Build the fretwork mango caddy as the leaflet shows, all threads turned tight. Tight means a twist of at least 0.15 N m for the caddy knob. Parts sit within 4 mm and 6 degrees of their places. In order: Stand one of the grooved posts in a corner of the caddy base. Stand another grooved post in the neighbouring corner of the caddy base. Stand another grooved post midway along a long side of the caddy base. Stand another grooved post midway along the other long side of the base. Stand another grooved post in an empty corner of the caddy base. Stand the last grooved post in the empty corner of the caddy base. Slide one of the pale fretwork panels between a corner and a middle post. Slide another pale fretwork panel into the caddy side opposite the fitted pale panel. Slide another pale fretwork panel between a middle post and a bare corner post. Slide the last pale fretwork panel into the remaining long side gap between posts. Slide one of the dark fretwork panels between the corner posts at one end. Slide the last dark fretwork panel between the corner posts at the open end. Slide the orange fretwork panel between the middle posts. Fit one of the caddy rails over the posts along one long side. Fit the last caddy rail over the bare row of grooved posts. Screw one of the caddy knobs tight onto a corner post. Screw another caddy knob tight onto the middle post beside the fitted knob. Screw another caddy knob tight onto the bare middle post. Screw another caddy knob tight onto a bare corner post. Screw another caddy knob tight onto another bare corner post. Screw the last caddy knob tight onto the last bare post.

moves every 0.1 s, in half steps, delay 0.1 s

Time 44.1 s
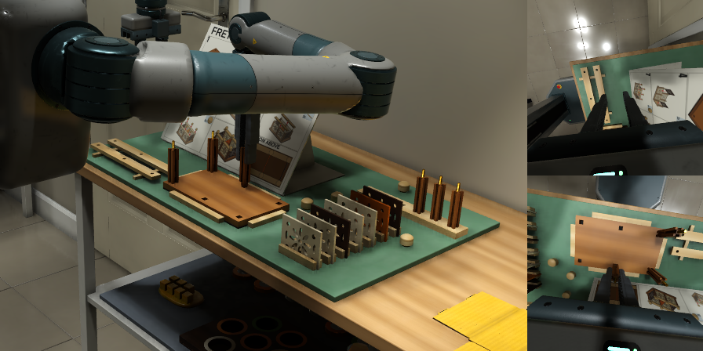C522 R496662674500600500433500574015e542597603 L441644730500600500574500567038e360580756

R501516498
hold
R499504497
R499502497
hold
hold
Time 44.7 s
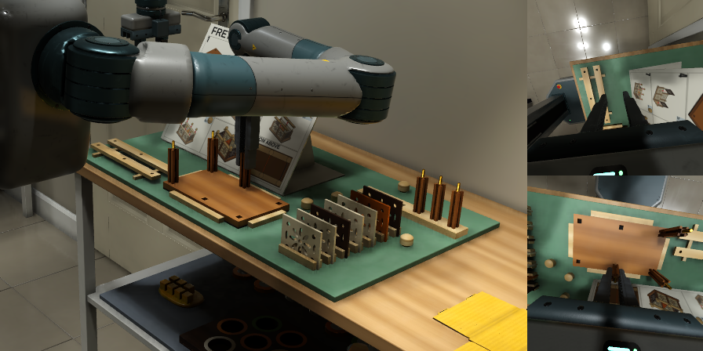C522 R496664674500600500433500574015e542599603 L441644730500600500574500567038e360580756

R499502497500498500513
hold
hold
hold
R499484497
R499460497
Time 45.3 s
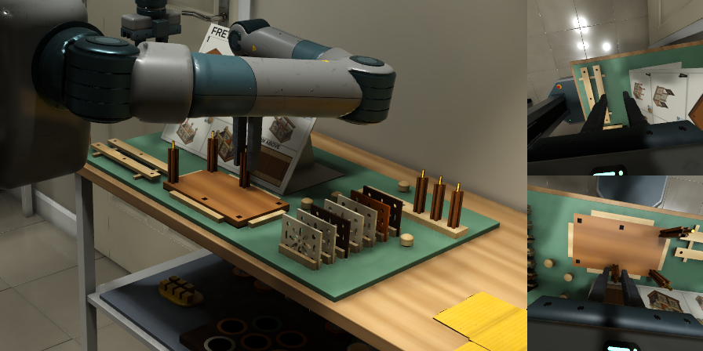C522 R496665674500600500432500573028e542599603 L441644730500600500574500567038e360580756

R501426498
R499396497
R510382494500512500500
R528386490500530500500
R558404483500548500503
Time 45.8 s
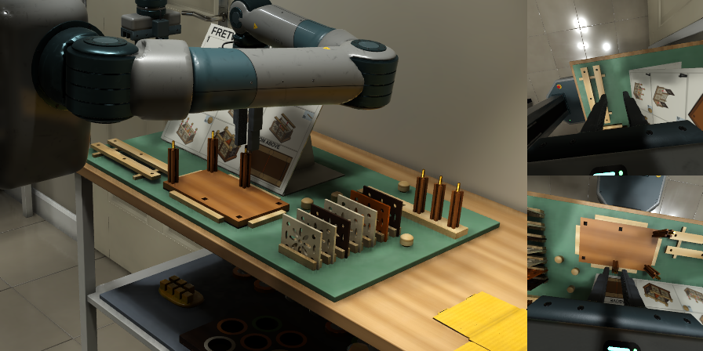C522 R496651674500600500433500574028e543591603 L441644730500600500574500567038e360580756

R594430475499558502500
R621454468502562501500
R638474464500564500500
R644488463500564500503
R646498464500564500500e518498431
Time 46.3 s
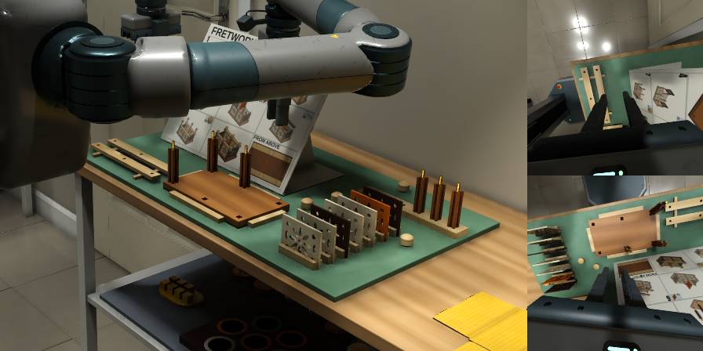C522 R514638670500600500464500593031e547584592 L441644730500600500574500567038e360580756

R646508464500564500500e516498431
R646514464501564498500e513506441
R646520464501564498500e509508453
R646522464501564498500
R644526463501564498500
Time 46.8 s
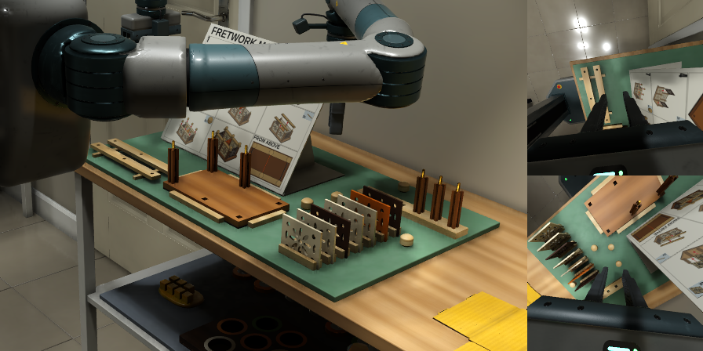C522 R545640662499600500511500599034e550584577 L441644730500600500574500567038e360580756

R643528464501564498500
R640532465499564497500
R635536467499564497500
R618538469498564499500
R594538475501564498500
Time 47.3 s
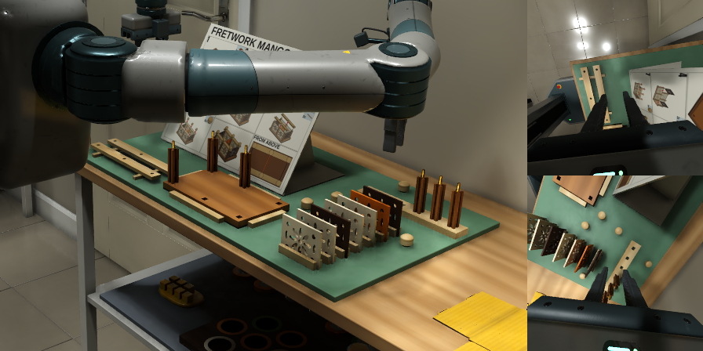C522 R570645656499600500548500588034e550587574 L441644730500600500574500567038e360580756

R563530483501552498500
R534518491501534498500
hold
R504502497
hold
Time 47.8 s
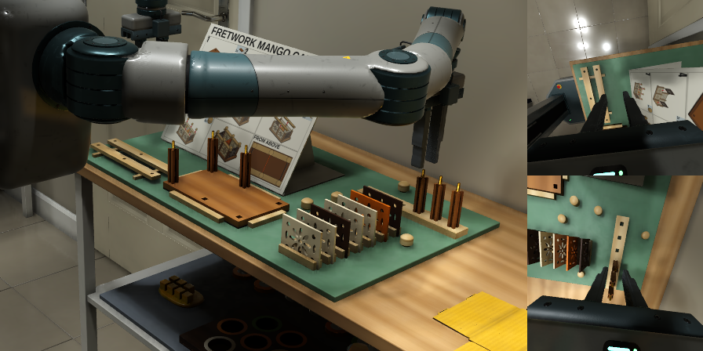C522 R583651653499600500573500568034e550589574 L441644730500600500574500567038e360580756

hold
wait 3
R496498500
hold
hold
hold
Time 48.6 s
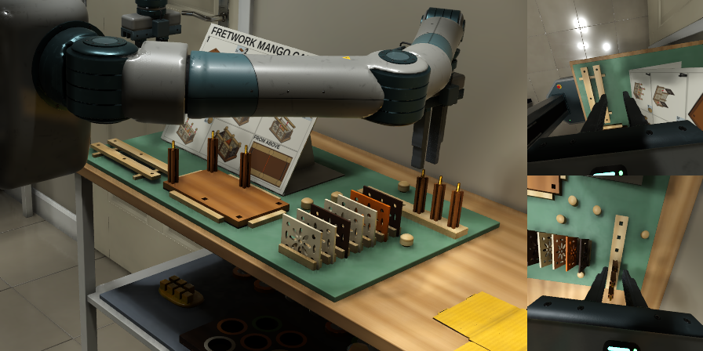C522 R583651653500600500574500568034e550589574 L441644730500600500574500567038e360580756

hold
R498520499498502499500
R498542499
R498562499
R498564499
R498556499
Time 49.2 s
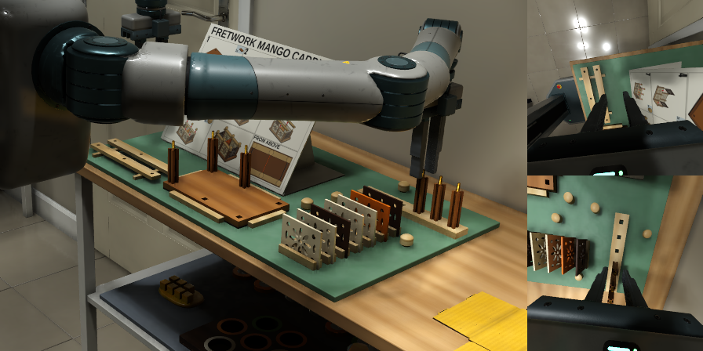C522 R583657653500600499574500567034e550592575 L441644730500600500574500567038e360580756

R498546499
R499528497
hold
hold
R498500499501500498466
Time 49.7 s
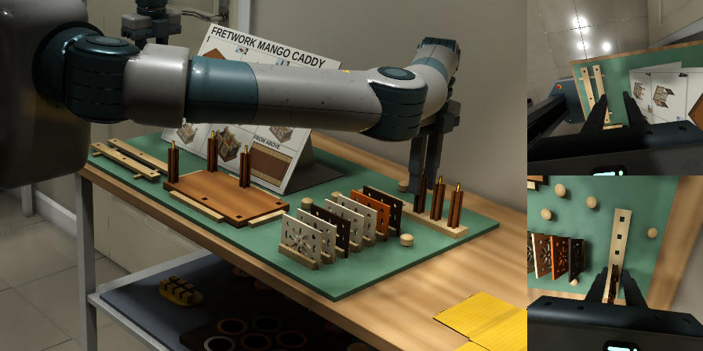C522 R583665653500600499574500567034e550596575 L441644730500600500574500567038e360580756

hold
hold
R498498499500500500500
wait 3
R498472499
R496446498
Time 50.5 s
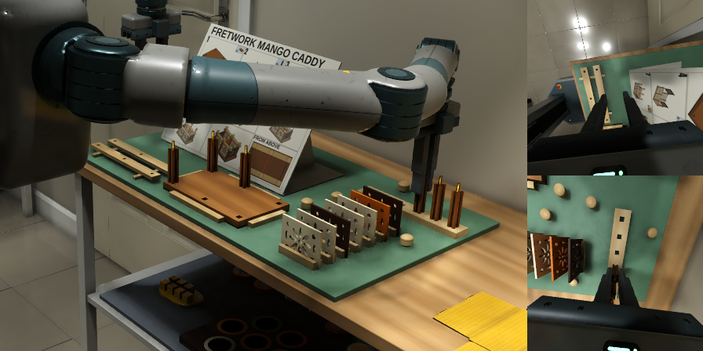C522 R583665653500600500574500567015e550596575 L441644730500600500574500567038e360580756

R492416498
R483404498
R454406498
R417422499
R385444500
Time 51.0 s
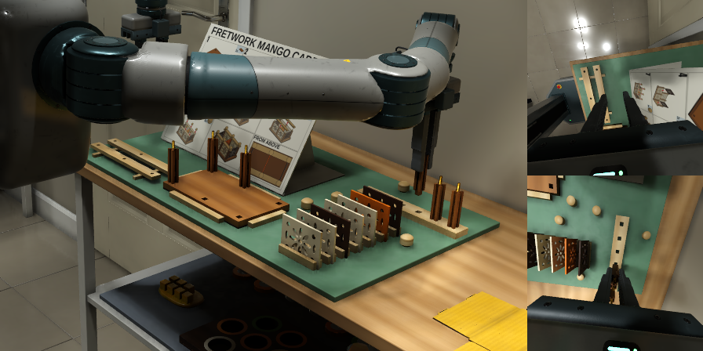C522 R581651654501600500574500567015e550590574 L441644730500600500574500567038e360580756

R365464499
R355480501
R349492500e501498498
R348502501e499500506
R346508500
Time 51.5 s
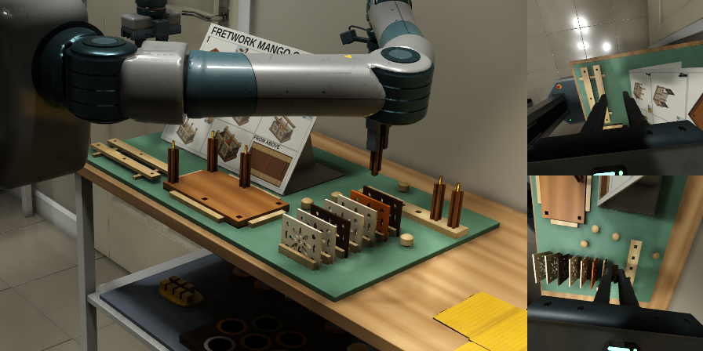C522 R557644654502600500574499567015e551587570 L441644730500600500574500567038e360580756

R346512500
R346516500
R348518501
R348522501
R349524500
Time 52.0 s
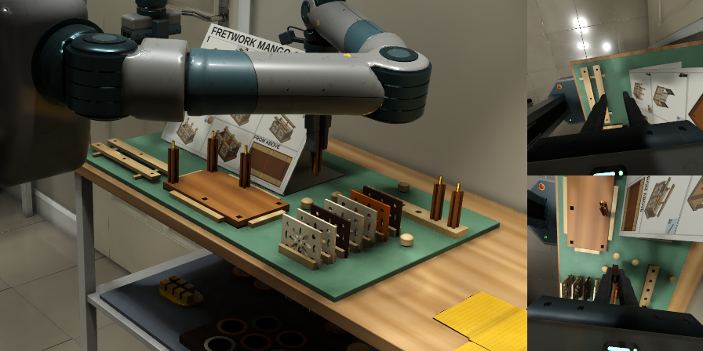C522 R524647655501600500574499567015e550589576 L441644730500600500574500567038e360580757

R349526500
R351528501
R353530500
R358534500e471524593
R365536499e470522591
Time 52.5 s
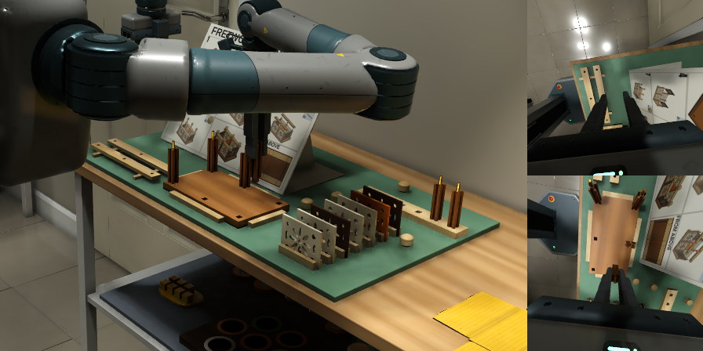C522 R498652656501600500574499567015e548592588 L441644730500600500574500567038e360580756

R387534499e469526581
R415530498499498502500e475526561
R447522497
hold
hold
